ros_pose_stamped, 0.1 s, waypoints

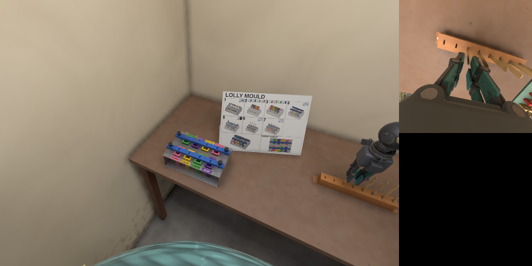R 735 -386 125, 0 0 -100, -10 -99 0, 16. Base. Camera 126 29 779, 66 26 -71, 37 -93 0
pose: {position: {x: 0.7349, y: -0.3863, z: 0.1248}, orientation: {x: -0.999, y: 0.052, z: -0.002, w: 0.001}}
gripper: {position: 0.0160}
base: {forward: 0.0000, left: 0.0000, turn_left: 0.000}

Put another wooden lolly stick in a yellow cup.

pose: {position: {x: 0.7348, y: -0.3863, z: 0.1251}, orientation: {x: -0.999, y: 0.047, z: -0.003, w: 0.001}}
gripper: {position: 0.0000}
